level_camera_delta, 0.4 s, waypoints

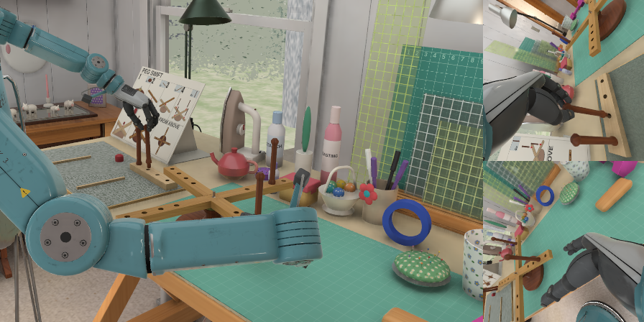R 70 402 790, -50 22 84, 72 64 26, 96, tips 15 -12 123, 21 106 124, 4 106 125. L -269 403 1472, 27 92 29, -93 17 33, 14, tips 15 -31 125, 24 -59 126, 6 -60 126. Base. Camera 573, 2 32 95, 100 -5 0

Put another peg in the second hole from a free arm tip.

R500500500 L500484500500500500486t501494499i499502499m500503499 B500500500
